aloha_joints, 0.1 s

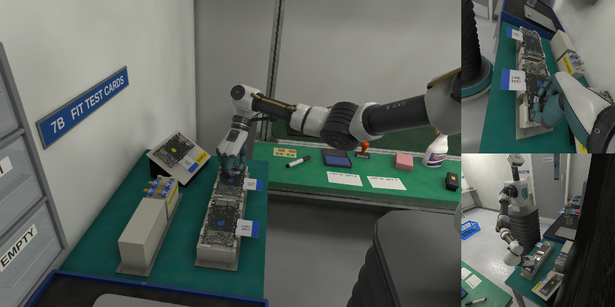R joints 31 44 57 75 -98 -79, 427 -484 45, -12 7 -99, 45 90 1, 7, tips 17 30 106, 18 62 108, 7 43 68, -10 41 61, -21 40 56. Torso joints 418. Base. Camera 342 310 594, 11 -85 -51, -99 -16 4
[0.544, 0.776, 0.987, 1.315, -1.708, -1.384, 0.08, 0.017, 0.030, 0.106, 0.018, 0.062, 0.108, 0.007, 0.043, 0.068, -0.010, 0.041, 0.061, -0.021, 0.040, 0.056, 0.418, 0.000, 0.000, 0.000]

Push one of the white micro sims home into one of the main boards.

[0.547, 0.776, 0.982, 1.313, -1.709, -1.388, 0.12, 0.017, 0.026, 0.107, 0.017, 0.063, 0.108, 0.006, 0.043, 0.069, -0.010, 0.041, 0.061, -0.021, 0.040, 0.056, 0.418, 0.000, 0.000, 0.000]
